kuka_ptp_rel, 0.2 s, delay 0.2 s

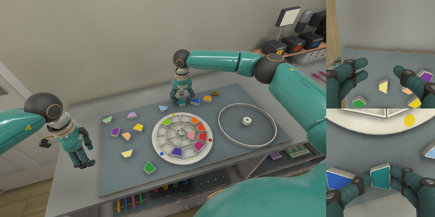R joints 111 46 -74 71 90 -88 -16, 620 -119 33, 0 0 -100, 41 91 0, 28, tips 0 -23 145, 12 22 147, -12 22 146. L joints 147 93 -117 116 -72 78 38, 455 314 118, 0 0 -100, 99 -12 0, 42, tips 0 30 146, 12 -29 147, -12 -28 146. Torso joints 361. Base. Camera 117 127 591, 65 -19 -73, -37 -93 -9

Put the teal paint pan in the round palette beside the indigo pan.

R: PTP_REL {A1 1.31, A2 -0.36, A3 0.94, A4 6.36, A5 0.57, A6 -1.68, A7 3.76}
R: GRIP(12.9)
L: GRIP(41.8)
